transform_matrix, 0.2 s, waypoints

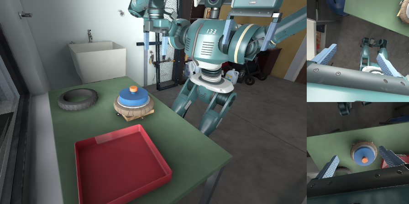R 416 -16 267, 0 0 -100, 0 100 0, 110. L 320 305 335, 0 0 -100, 0 -100 0, 110. Base. Camera 858 519 412, -55 -66 -52, -78 62 3
right matrix: -1.000 0.001 0.000 0.416 0.001 1.000 0.001 -0.016 0.000 0.001 -1.000 0.267; gripper: 0.110
left matrix: 1.000 0.000 0.000 0.320 0.000 -1.000 0.000 0.305 0.000 0.000 -1.000 0.335; gripper: 0.110
base: 0.000 0.000 0.000

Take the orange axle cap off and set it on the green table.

left matrix: 1.000 0.000 0.000 0.320 0.000 -1.000 0.000 0.306 0.000 0.000 -1.000 0.335
base: 0.031 0.028 0.010
